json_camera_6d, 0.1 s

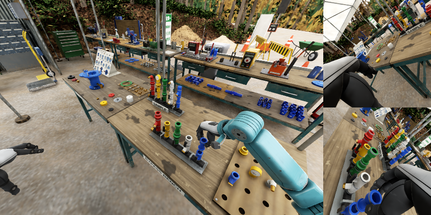R 188 150 531, 0 79 61, -31 -58 75, 25, tips 15 27 124, 25 67 126, 6 67 125. L -431 198 382, -1 60 80, 3 80 -60, 96, tips 15 12 123, 21 -106 124, 4 -106 125. Base. Head -8 38. Camera 620, 0 -79 -61
{"right": {"position": [0.188, 0.150, 0.531], "rotation": [-0.951, 0.185, -0.247, -0.309, -0.583, 0.752], "gripper": 0.025, "thumb": [0.015, 0.027, 0.124], "index": [0.025, 0.067, 0.126], "middle": [0.006, 0.067, 0.125]}, "left": {"position": [-0.431, 0.198, 0.382], "rotation": [0.999, -0.020, 0.031, 0.035, 0.797, -0.604], "gripper": 0.096, "thumb": [0.015, 0.012, 0.123], "index": [0.021, -0.106, 0.124], "middle": [0.004, -0.106, 0.125]}, "base": [0.000, 0.000, 0.000], "head": [-0.139, 0.661]}

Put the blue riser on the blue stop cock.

{"right": {"position": [0.187, 0.162, 0.539], "rotation": [-0.951, 0.185, -0.247, -0.309, -0.583, 0.751], "gripper": 0.010, "thumb": [0.016, 0.042, 0.121], "index": [0.023, 0.059, 0.124], "middle": [0.006, 0.061, 0.123]}, "left": {"position": [-0.430, 0.198, 0.382], "rotation": [0.999, -0.020, 0.031, 0.035, 0.797, -0.604], "gripper": 0.096, "thumb": [0.015, 0.012, 0.123], "index": [0.021, -0.106, 0.124], "middle": [0.004, -0.106, 0.125]}, "base": [0.000, 0.000, 0.000], "head": [-0.138, 0.661]}
